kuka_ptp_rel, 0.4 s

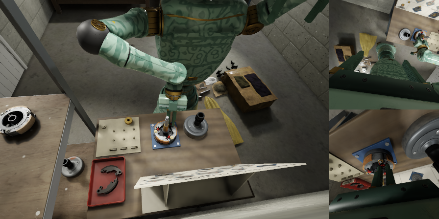R joints 123 37 -128 135 -148 83 -89, 452 -178 923, 49 -8 -87, 17 99 0, 10. L joints 161 28 -103 86 -92 140 -173, 374 139 1322, 3 -1 -100, 0 -100 1, 110. Torso joints 281. Base. Camera 781 -286 1527, -55 12 -83, 14 99 6

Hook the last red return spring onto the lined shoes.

R: PTP_REL {A1 -1.03, A2 -0.47, A3 -0.35, A4 -0.35, A5 -1.07, A6 -0.12, A7 0.75}
R: GRIP(25.0)
